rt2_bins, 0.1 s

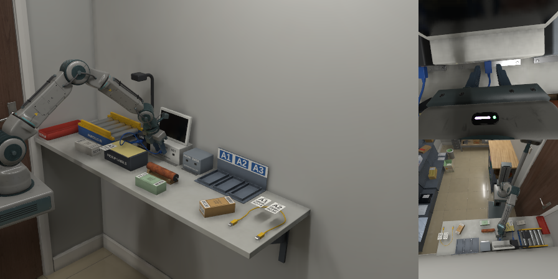R 723 -66 56, 41 5 -91, 10 -100 -1, 36. Base. Camera -458 -1614 913, 64 67 -38, 73 -68 5

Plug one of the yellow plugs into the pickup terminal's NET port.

0 126 128 133 128 128 128 172 128 128 128
